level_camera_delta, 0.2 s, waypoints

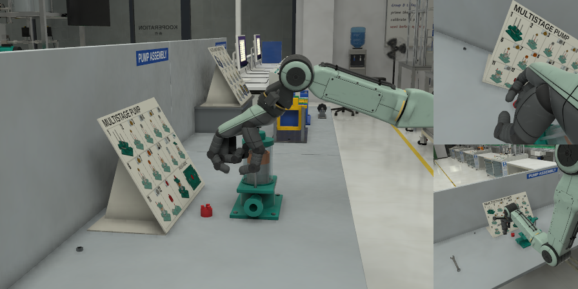R 36 310 1192, -6 99 -12, -88 0 48, 11, tips 22 35 129, 23 78 130, 8 53 90, -13 48 79. Base. Camera 448, 0 20 98, 100 1 0

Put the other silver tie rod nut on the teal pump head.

R490518475498518502499t500500500i499500500m500500499r500500500 B499500500
